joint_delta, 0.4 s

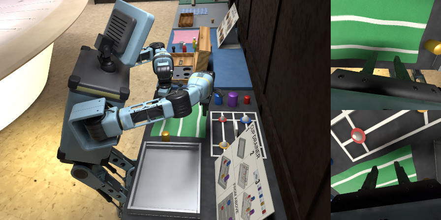R joints 121 -1 -105 63 -76 81 -95, 553 33 108, -1 -1 -100, -40 -92 1, 42. L joints 108 38 -85 131 88 -94 70, 350 126 115, 1 0 -100, -39 -92 0, 42. Torso joints 437. Base. Camera 296 -1103 999, 3 80 -60, 99 -9 -7

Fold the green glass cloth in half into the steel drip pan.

R500501500502500499501500 L500499500499500500501500 B513509599
